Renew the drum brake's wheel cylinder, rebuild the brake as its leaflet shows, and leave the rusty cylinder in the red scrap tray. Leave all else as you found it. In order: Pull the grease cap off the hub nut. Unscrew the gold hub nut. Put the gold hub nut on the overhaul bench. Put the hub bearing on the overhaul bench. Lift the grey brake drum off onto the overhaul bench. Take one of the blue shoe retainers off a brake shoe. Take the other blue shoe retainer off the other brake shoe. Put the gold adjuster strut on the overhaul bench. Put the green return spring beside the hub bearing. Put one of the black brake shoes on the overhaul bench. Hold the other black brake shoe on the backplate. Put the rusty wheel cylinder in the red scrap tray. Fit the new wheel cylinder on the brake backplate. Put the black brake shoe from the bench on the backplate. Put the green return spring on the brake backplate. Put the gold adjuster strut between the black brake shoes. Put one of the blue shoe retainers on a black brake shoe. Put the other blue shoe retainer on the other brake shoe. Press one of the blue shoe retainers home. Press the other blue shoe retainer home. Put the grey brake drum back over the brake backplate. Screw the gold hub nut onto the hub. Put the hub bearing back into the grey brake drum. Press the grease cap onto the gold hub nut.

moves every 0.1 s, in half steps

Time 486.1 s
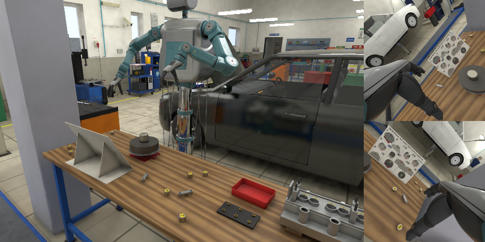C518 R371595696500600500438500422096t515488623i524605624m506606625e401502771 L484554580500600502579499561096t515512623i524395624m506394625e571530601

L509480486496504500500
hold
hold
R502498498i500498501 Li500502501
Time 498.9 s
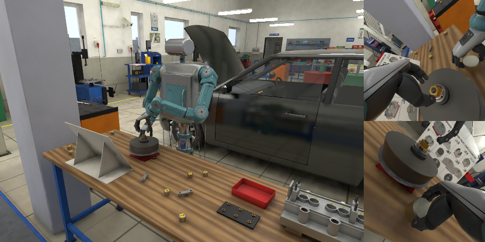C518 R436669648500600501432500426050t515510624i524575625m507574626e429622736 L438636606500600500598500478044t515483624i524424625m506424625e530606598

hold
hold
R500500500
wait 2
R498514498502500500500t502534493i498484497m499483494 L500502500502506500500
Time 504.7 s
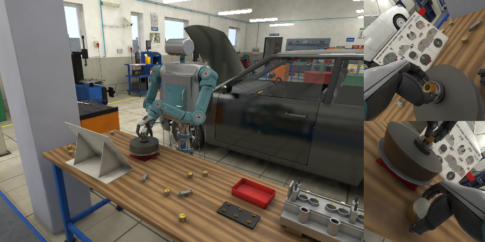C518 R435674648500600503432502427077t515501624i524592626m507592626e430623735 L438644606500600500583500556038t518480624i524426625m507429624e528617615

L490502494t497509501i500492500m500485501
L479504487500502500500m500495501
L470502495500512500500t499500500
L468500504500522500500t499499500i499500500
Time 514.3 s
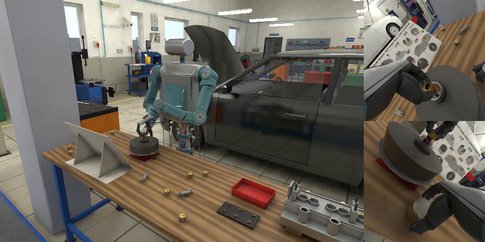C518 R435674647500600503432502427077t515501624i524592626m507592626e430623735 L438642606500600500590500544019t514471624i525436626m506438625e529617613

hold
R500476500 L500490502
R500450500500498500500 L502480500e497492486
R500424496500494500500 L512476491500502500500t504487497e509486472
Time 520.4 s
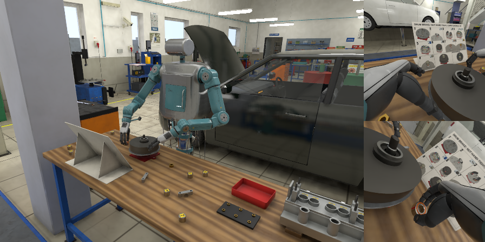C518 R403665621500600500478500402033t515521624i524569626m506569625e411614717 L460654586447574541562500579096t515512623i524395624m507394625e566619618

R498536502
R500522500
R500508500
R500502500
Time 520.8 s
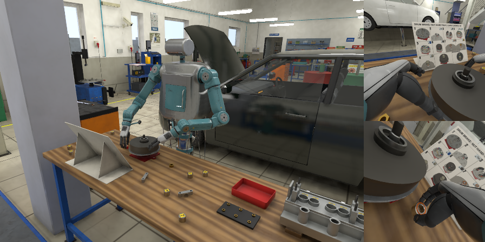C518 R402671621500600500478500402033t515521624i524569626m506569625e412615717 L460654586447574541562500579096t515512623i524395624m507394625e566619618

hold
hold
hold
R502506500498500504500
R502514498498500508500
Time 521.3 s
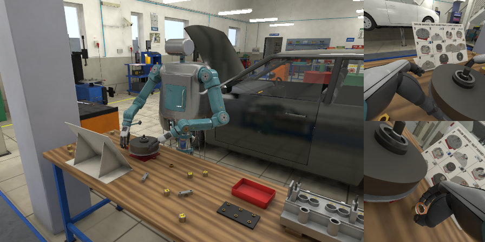C518 R402672621498600499478499403033t515521624i524569626m506569625e413615717 L460654586447574541562500579096t515512623i524395624m507394625e566619618

R502522500500500508500
R502524500500500506500t500510499i499493499m500496499
R502520500500500504500t500503500i500498500m500498500
R500514500t500499500i500501500m500501500
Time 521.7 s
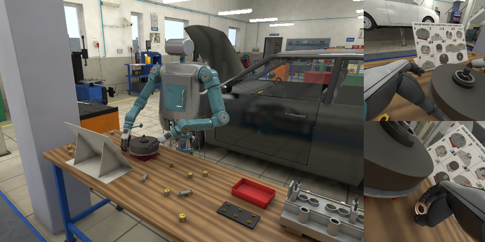C518 R403676621494600499478498403035t515520624i525570626m506570626e415617717 L460654586447574541562500579096t515512623i524395624m507394625e566619618

Rt500499500i500502500
Rt500499500i500502500m500502500
Rt500498500i500503500m500503500
Rt500495500i500507500m500507500
Rt500492500i500510500m500510500
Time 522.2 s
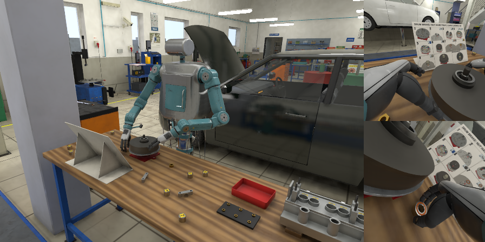C518 R402677621494600499478498403044t515516624i525575626m506575625e415617716 L460654586447574541562500579096t515512623i524395624m507394625e566619618

R500498500t500494500
R500478500t500497500i499504500
R500456500
R502452500496506490500
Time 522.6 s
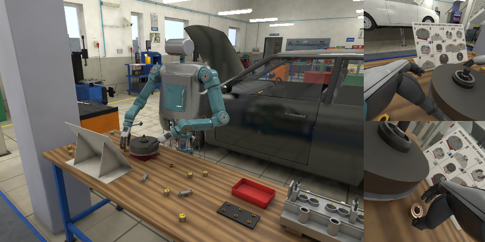C518 R403671621495600498477497403055t515512624i524581626m506581625e414616717 L460654586447574541562500579096t515512623i524395624m507394625e566619618

R504460502491512480500t500499500i500502500m500501500
R506466504487514473500t500493500i500507500m500507500
R508470504487516469500t500488500i500512500m500512500
R510474504488518467500t500484500i500516500m500517500
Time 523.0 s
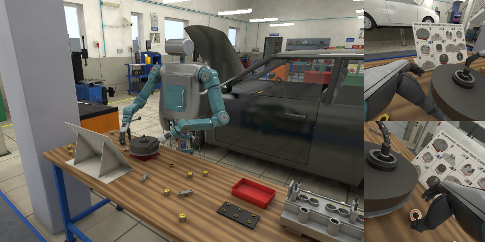C518 R405663621515598489466495406071t515504625i524590626m506590626e413616721 L460654586447574541562500579096t515512623i524395624m507394625e566619618

R510474504486518467500t500482499i500515500m500518500
R512474507485518469500t501487499i500511499m500514500
R512474507485518469500i500507498
R514476505486518467500
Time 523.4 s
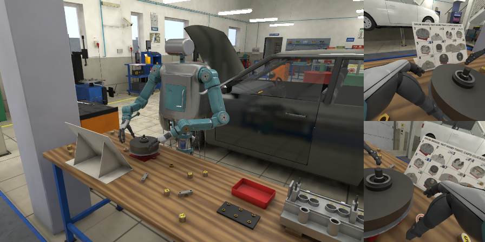C518 R408657622534591475452494412096t515489623i524604625m506606626e415617726 L460654586447574541562500579096t515512623i524395624m507394625e566619618

R514476505488516467500
R516478505487516469500t500499500
R516480505487516471500
R514488505489514475500
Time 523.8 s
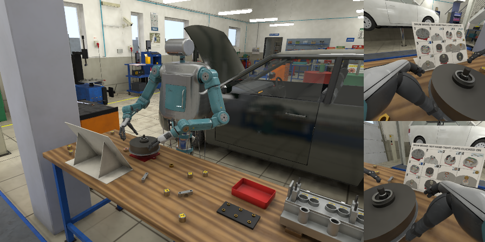C518 R412652623550578462441498419096t516488623i524606624m506607626e418618731 L460654586447574541562500579096t515512623i524395624m507394625e566619618

R510498504493510484500
R506510502496504492500
R504516500498502496500
hold
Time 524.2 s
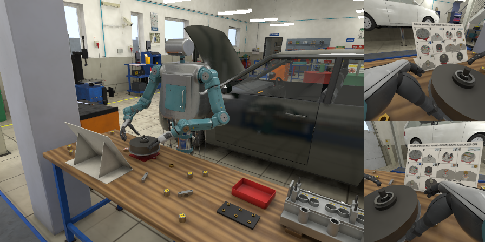C518 R413654623553574459438500421096t515488623i524606624m506607626e421619732 L460654586447574541562500579096t515512623i524395624m507394625e566619618

R500504500
hold
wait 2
R504512496 L494512504
R506524492500498502500 L490526508500498500500
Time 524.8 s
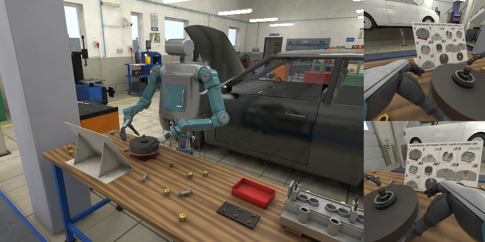C518 R413655623553574459438500421096t515488623i524606624m506607626e421620732 L460655586447574541562500579096t515512623i524395624m507394625e566620618

R508528492 L490530508
R508524494 L492526508
R508520494 L494520506
R508514494 L494514506
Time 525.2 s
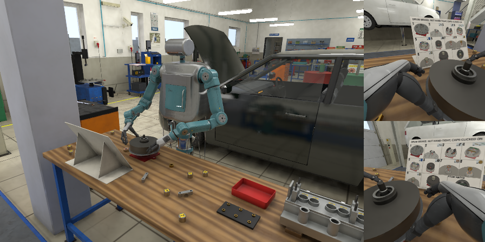C518 R415661621553574459439500421096t515488623i524606624m506607626e423620730 L458661588447574541561500579096t515512623i524395624m507394625e564621620

R513506489 L486506509
R521502485 L479502515
R525502481 L475500519
R529500479 L473500521
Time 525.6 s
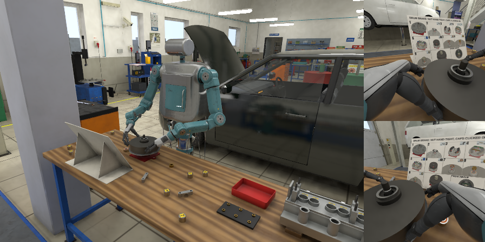C518 R419662618553575459439500421096t514486622i524606624m506607626e425622728 L454662591447574541561500579096t513514622i524395624m507394625e560622622

R527500479 L473498521
R527500479t505504502 L473498521500500500500t505495502
R525500483t508507504i502496502 L477498519t509492504i503504502
R523500487t512510505i503493503 L479500517t512490505i503506502
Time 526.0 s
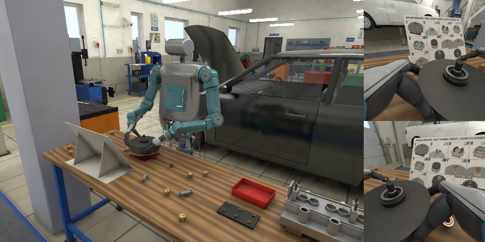C518 R421661616552575460439500421096t505479618i521612621m506607626e427623725 L452662592448575540561500579096t505520618i521388622m507394625e557623623

Rt516513507i503491504 L483500515t516487507i504508504
Rt518515507i504489505 Lt518485507i504510504
Rt520517507i504487505 Lt520482507i504511504
Rt522519507i505486505 Lt522481508i505513505m499500500
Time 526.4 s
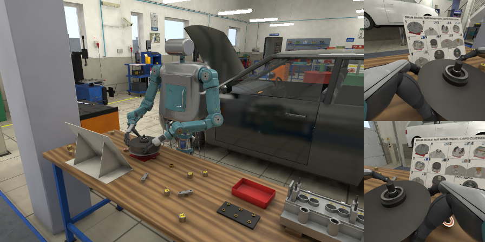C518 R421661616552575460439500421096t505480618i521612621m506607626e427623725 L451662593448575541562500579096t505521618i521388621m507393625e557623623

Rt523520507i505485505 Lt523479507i505514505
R521500489t524522508i505484506 Lt525477508i505515506
Rt525524508i505483506 Lt525475508i505517506
R523494489t526527508i505482506 L481492517t526474507i505518506m501500500
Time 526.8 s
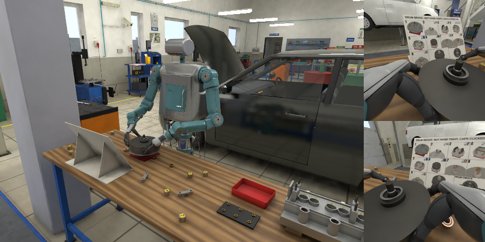C518 R421662616552576460439499421096t508479618i523611622m506607626e427623726 L452662592449576540562500579096t508521619i523388622m506393625e558623623

R523490489t527529508i504481506 L481486517t527473507i504519506
R523482489t528530507i504480506 L481480517t528473507i504520506
R523476489t529531507i504478507 L481474517t528473507i504521506
R521470487t530531507i504477507 L481468517t529473507i504522507
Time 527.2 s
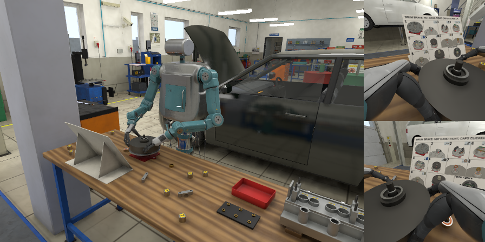C518 R421661616552576461440500420096t509481619i523612622m506607626e427623726 L452661592450576541562499578096t509520619i523389622m507393625e558623623

R521466487t530530506i504475507 L481464517t530473506i504523507
R521468487t531531506i504475507 L481466515t531473506i504524507
R523472487t532531506i504474507 L481470517t532473506i504525507
R523476485i504473507 L481476517t532471506i504525507
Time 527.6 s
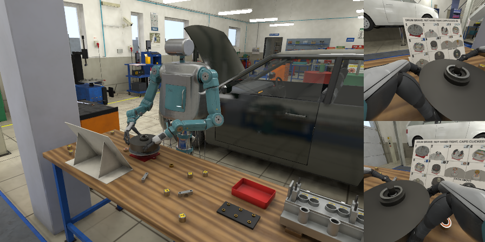C518 R421658617552576461440500420096t511480619i523610622m506607626e426622726 L452658592450576540562499578096t510522618i523391623m507393625e558623622

Rt532532506i504472507 Lt532470506i504526506
Rt532533506 Lt532469506
R523484485i505472507 Lt532467506i505526506
Lt532466506
Rt531535506i504471506 Lt532465506i505527506
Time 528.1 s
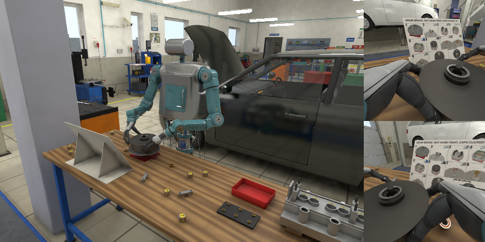C518 R420658617552576461440500420096t513478619i524608623m506607626e426622726 L452658592450576541562499578096t512523618i523391623m507393625e558623622

L479480519t532463506
R525478485t530537506i504471506 L479476519i504528506
R527472485i504470506 L477470519t531463506
R525466485 L477464519
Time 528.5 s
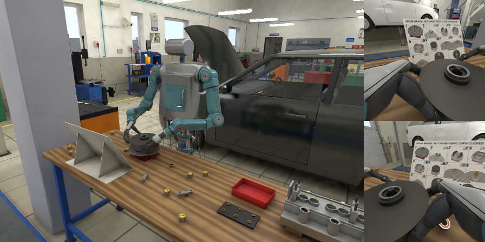C518 R420656617551576461440500420096t513478619i524608623m506607626e426622726 L452657592450576541562499578096t513523618i524392623m507393625e558623622

R525460485t529536506i503469506 L479458519
R525454485 L479452519
R525448485i503468506 L479446519t530463506i504529506
R525444485 L479442519
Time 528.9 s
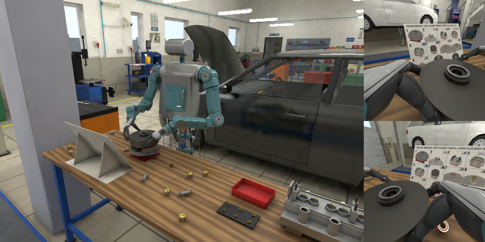C518 R420650617551576461440500420096t513478619i524608623m506607626e425622726 L452650592450576541562499578096t513523618i524392623m507393625e558622621

R525442485i503467506 L479440517t530463507
R525442485 L479440517
R527442485t528537507 L479440519
R527444487i503467506 L481444519
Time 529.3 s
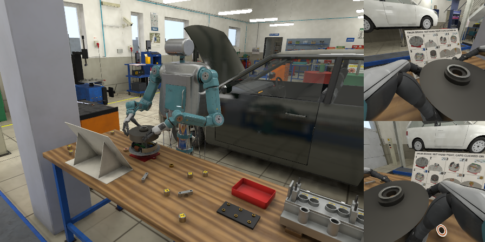C518 R420641616551576461440500420096t513478619i524608624m506607626e424621725 L452641592450576541562499578096t512523618i524392623m507393625e558622619

R525450487i503466506 L481448519t530463507i504529506
R525458487t528537507 L481454519
R527462489 L479458519t529463507i504529506
R527468489i502467505 L481466519
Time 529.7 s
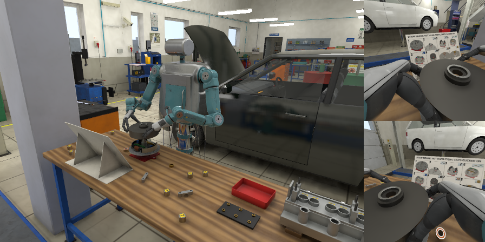C518 R420635616551576460439499421096t513477618i524606624m506607626e422621724 L452636592450576541562499578096t512523618i524392624m507393625e557621618

R527476489t527538508 L481472519i504529506
R527482487
Rt527537507 Li504530506
Ri504469504
Rt526535506
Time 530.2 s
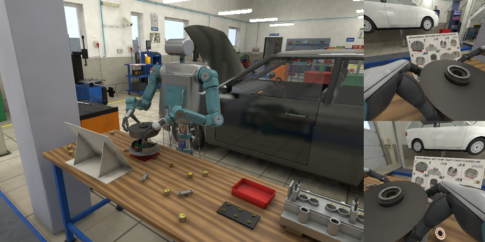C518 R420635616551576460439500421096t513481620i523604625m506607626e422621724 L452635591449576540561499579096t512523618i524392624m507393625e557621618

Ri504470504 Li503531506
Lt528462507
Li503532506 B500499499
Rt528533505i505470504 B497491495
B492477488
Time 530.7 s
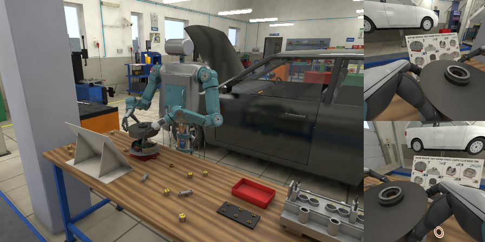C518 R418635619550577460438500421096t512482621i523605625m506607626e421621726 L450635593450576541562499578096t512523618i523392624m507393625e555621619

Rt528533505 Li504533506 B488464481
B485455476
Rt528532505i505471505 B485454476
Rt529532505 L481482525i504534506 B487460479
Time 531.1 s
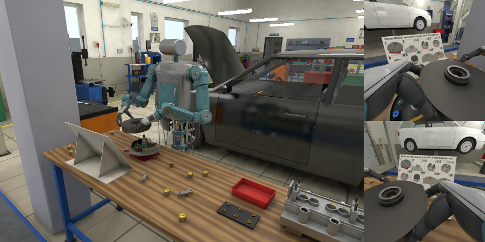C518 R401635644548576456433500426096t512482620i523605625m506607626e414621748 L432635616453577544567499574096t512523618i523393624m507393625e540621632

B491473485
Ri505472504 B496488493
Rt530533505i505473504 Li505534505 B498491496
Ri505474504 B496480490
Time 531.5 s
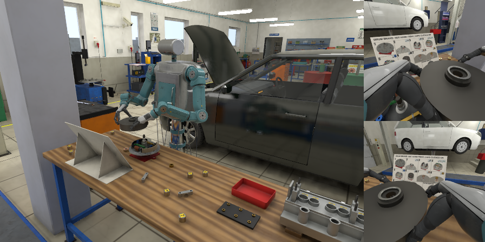C518 R397635652546577455431500428096t513481620i524604625m506607626e410621759 L426635623454576545569499572096t512524618i523394624m507393625e533621639

R525484487 B493465482
Ri505474504 Lt528461508 B490455477
Rt530533505 B489452476
Ri505475504 B491457479
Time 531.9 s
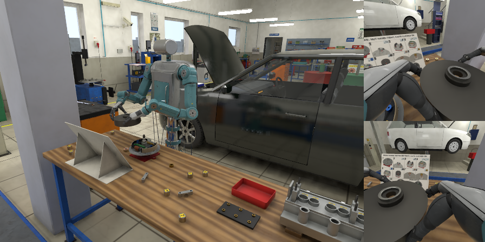C518 R380635677543576452426500433096t513481620i524604625m506607626e403621779 L408635647457577548574499567096t512524618i523394624m507393625e518621652

B494470486
B497486493
Rt531533505
hold
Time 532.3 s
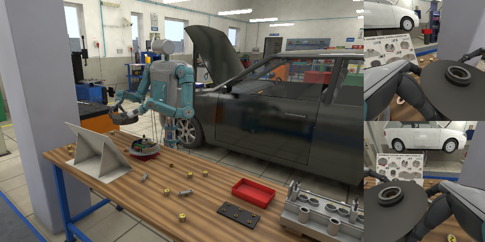C518 R377635684542576451425500434096t513481620i524605625m506607626e400621789 L404635653458576549575499566096t512524618i524394624m507393625e511621659

Ri505475505
hold
Rt531533505i505475505 Lt529462508
Rt531534504
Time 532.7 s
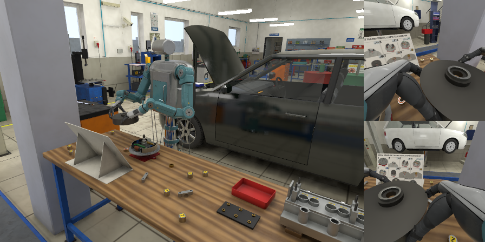C518 R377635684542576451425500434096t513481620i524604625m506607626e400621789 L404635652458576549575499566096t512524618i523394624m507393625e511621658

Li505534505
Rt531535504i505477504
hold
Rt531535504
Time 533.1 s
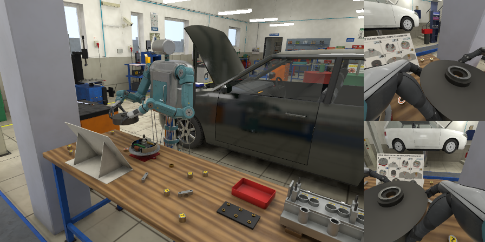C518 R377635684542576451425499434096t513481620i524603625m506607626e400621789 L404635652458576549575499566096t513524618i524394624m507393625e511621658

Lt528461508
Ri506479504 L485484527
R527490481494500498500i506480504 L485490527504500508500
R527496481i506481504 L485496529504500510500
R527502481496500500500i506482503 L485502529504500510500i504535505
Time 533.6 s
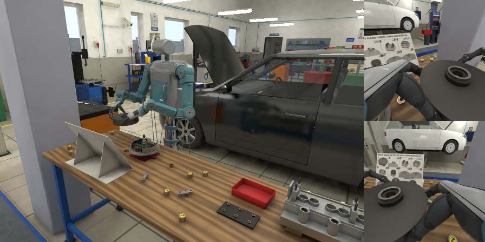C518 R377636684541577451425498434096t514481620i524604625m506607626e401621789 L404637652457576549575500566096t513524618i524394624m507393625e512622659

R527508479i506483503 L485508529504500510500
R527516479496500500500t530535505i507484503 L485516529504502510500t527461508
R527520479i507485503 L485520529504502510500
R527524479i507486503 L483524529
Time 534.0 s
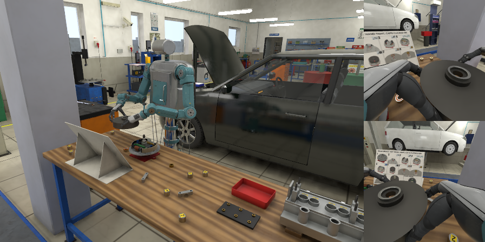C518 R377643684539578451425496434096t514481620i524604625m506607626e403622790 L404644652455575549575503566096t513524618i524394624m507393625e515622660

R527528479i507487503 L483526529
R525530479i507488502 L483526529i504534505
R525528477t529535505i507489502 L483526531504500506500
R525528477i507489502 L483526531
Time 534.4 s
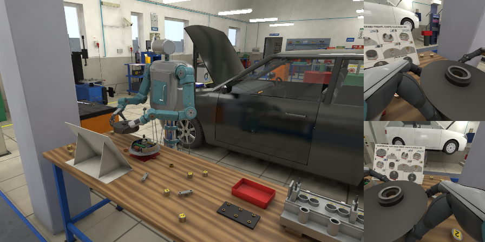C518 R377652684539578452425496434096t514482621i524605624m506607626e404622791 L404654652455575549575503566096t513524618i524394624m507393625e515623662

R525528477i507489502 L483526531
R525528477494502496500t529535505i507490502 L481526531
R525528477i508490502 L481526529t526462508
R525528475i508491502 L481526529
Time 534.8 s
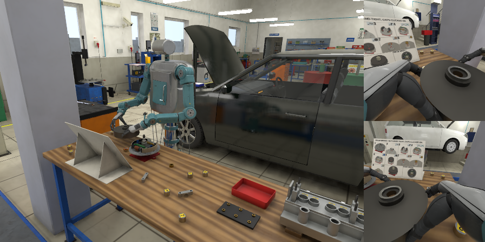C518 R377662684539578452425497434096t513483621i524607624m506607626e406623791 L404663652455575549575503566096t513524618i524394624m507393625e515623663

R525528475t529535504 L481526531
R523526473 L481526531
R523524473t529535504i507490502 L481524531i504534505
R523518473t529535504 L479520531
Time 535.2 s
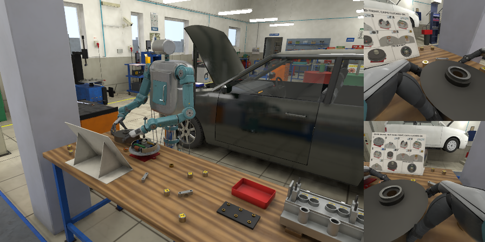C518 R378671684539578452425497434096t513485622i524608623m506607626e406623790 L404672652454575549575503566096t513524618i524394624m507393625e514623663

R523512473i507490502 L479514531t525462508
R523506473t530535503i507490502 L479508531
R521500473i507490502 L479502531
R521498473t530536503i507490502 L479496531i505533505
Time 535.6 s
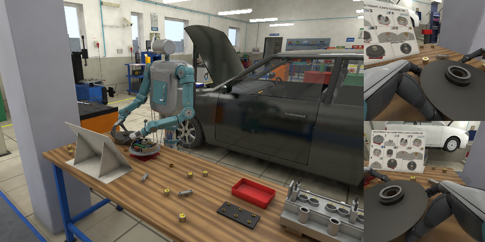C518 R378675684540578452426497433096t514484622i525608623m506607626e405623789 L404676652454574549575503566096t513524618i524394624m507393625e513623662

R523500473 L478496533
Ri506491502 L478496533
Rt528536503
Ri505491502
Rt527535503
Rt527534503i504491502 Li504533505
hold
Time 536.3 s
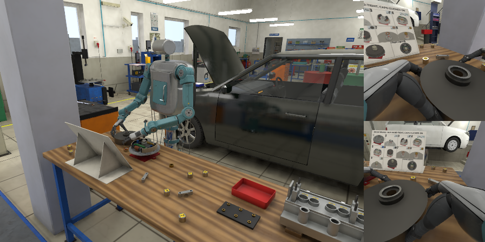C518 R378675685540578452426497433096t515484622i526608623m506607626e404622789 L404676652454574549575503566096t514524618i525393624m507393625e512623661

R519496475t527533504 L483494529
R511494486i503491503 L491494518t523462508i503534505
R500490500t526532504 L502490504t523462508
R487484511i502492502 L512484491
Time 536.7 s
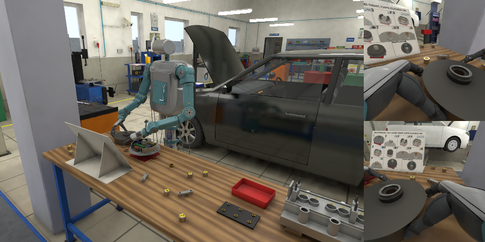C518 R377675687541577451426497433096t522490624i526606624m506607626e403622790 L406675650454574550576503565096t521516622i526400626m507393625e514622660

R477472519t520527503 L519476483t517466506
R473458519t515522501i501496500 L517466483t512474503i501522502
R477448515498504500500t512516500i500502498 L513454487500500500500t507484501i500511500
R488446509502502502500t507506500i497508498 L504448494496502498500t505494500i500498500
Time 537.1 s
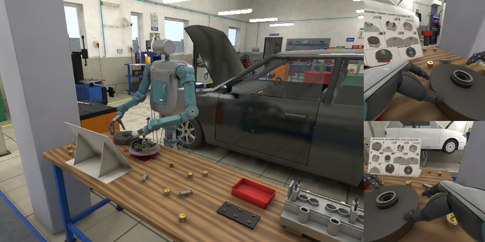C518 R372666691540577450425496434075t539512626i527597627m506607626e401620796 L410668647454573550576504565064t534488627i527424629m507393625e519620656

R496446510510498508500t483492499i497503498m500495499 L498448502490504492500t488504499i497510496m500505500
R495444512517494515500t478492499i497496499m500490500 L494448508481506485500t483507498i497510496m500510500
R495444518521492521500t480495498i499492499m500489500 L491450514475508481500t483504498i497508497m500512500
R493444526521490523500t490502498m500488500 L489450516473508479500t491498498m500512500
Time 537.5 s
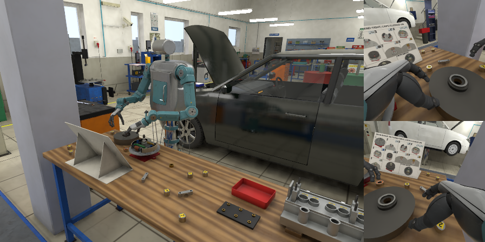C518 R371655694532587462429495430074t518505625i524592626m506597626e399618798 L409657648465585540579504561060t517493625i524432626m507404625e518620657

R493448532523488523500t496507499i500493499m500488500 L487450517473510479500t496493499m500512500
R490454536525488523500t498509500i500489500m500488500 L487450519473510479500t499490500i500499500m500512500
R488458539525490523500t499510500i500488500m500488500 L487452521471510479500t500489500m500512500
R488464543523490523500t500510500i500489500m500488500 L485452521471510479500t500489500m500512500
